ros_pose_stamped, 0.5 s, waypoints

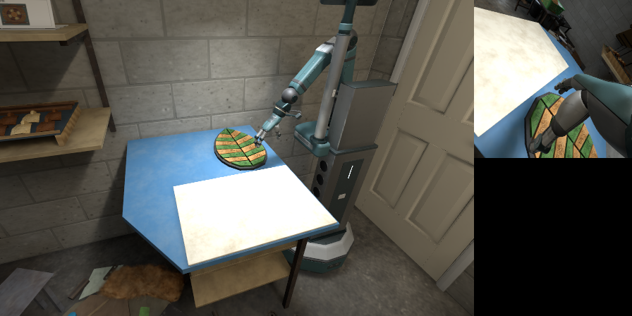R -6 428 143, 8 -4 -100, -23 97 -5, 96, tips 15 -17 120, 22 112 121, 4 112 122. Base. Camera -929 918 711, 79 -28 -54, -32 -95 2
pose: {position: {x: -0.0055, y: 0.4278, z: 0.1426}, orientation: {x: -0.115, y: 0.992, z: -0.023, w: 0.038}}
gripper: {position: 0.0960}
thumb: {thumb_x: 0.0150, thumb_y: -0.0174, thumb_z: 0.1198}
index: {index_x: 0.0217, index_y: 0.1116, index_z: 0.1211}
middle: {middle_x: 0.0044, middle_y: 0.1122, middle_z: 0.1221}
base: {forward: 0.0000, left: 0.0000, turn_left: 0.000}

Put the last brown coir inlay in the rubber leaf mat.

pose: {position: {x: -0.0093, y: 0.4211, z: 0.1430}, orientation: {x: -0.118, y: 0.992, z: -0.025, w: 0.036}}
thumb: {thumb_x: 0.0150, thumb_y: -0.0181, thumb_z: 0.1200}
index: {index_x: 0.0216, index_y: 0.1121, index_z: 0.1209}
middle: {middle_x: 0.0045, middle_y: 0.1121, middle_z: 0.1222}
base: {forward: -0.0001, left: 0.0000, turn_left: 0.000}
